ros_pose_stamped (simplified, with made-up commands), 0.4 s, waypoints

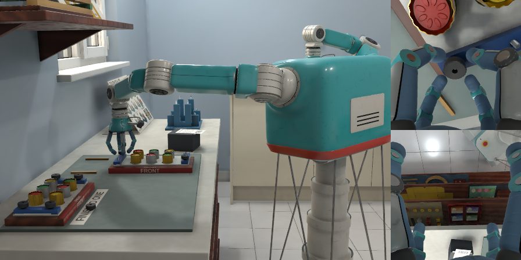R 281 -266 258, 0 0 -100, 0 100 0, 126, tips 0 -73 123, 72 0 123, 0 72 123, -72 0 123. L 566 475 64, 1 0 -100, -94 34 -1, 36, tips 0 25 123, 25 0 123, 0 -25 123, -25 0 123. Base. Camera -836 1260 457, 76 -62 -20, -63 -77 -2
right_pose: {position: {x: 0.2808, y: -0.2663, z: 0.2576}, orientation: {x: 0.000, y: -1.000, z: 0.000, w: 0.001}}
right_gripper: {position: 0.1261}
right_thumb: {thumb_x: 0.0000, thumb_y: -0.0726, thumb_z: 0.1232}
right_index: {index_x: 0.0724, index_y: 0.0000, index_z: 0.1233}
right_middle: {middle_x: 0.0000, middle_y: 0.0724, middle_z: 0.1233}
right_ring: {ring_x: -0.0724, ring_y: 0.0000, ring_z: 0.1233}
left_pose: {position: {x: 0.5656, y: 0.4748, z: 0.0636}, orientation: {x: -0.575, y: 0.818, z: -0.002, w: 0.003}}
left_gripper: {position: 0.0361}
left_thumb: {thumb_x: 0.0000, thumb_y: 0.0249, thumb_z: 0.1227}
left_index: {index_x: 0.0245, index_y: 0.0000, index_z: 0.1230}
left_middle: {middle_x: 0.0000, middle_y: -0.0246, middle_z: 0.1229}
left_ring: {ring_x: -0.0247, ring_y: 0.0000, ring_z: 0.1232}
base: {forward: 0.0000, left: 0.0000, turn_left: 0.000}

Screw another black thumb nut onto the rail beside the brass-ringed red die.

left_pose: {position: {x: 0.5656, y: 0.4743, z: 0.0638}, orientation: {x: -0.472, y: 0.882, z: -0.002, w: 0.002}}
left_gripper: {position: 0.0237}
left_thumb: {thumb_x: 0.0000, thumb_y: 0.0181, thumb_z: 0.1227}
left_index: {index_x: 0.0168, index_y: 0.0000, index_z: 0.1230}
left_middle: {middle_x: 0.0000, middle_y: -0.0179, middle_z: 0.1229}
left_ring: {ring_x: -0.0167, ring_y: 0.0000, ring_z: 0.1233}
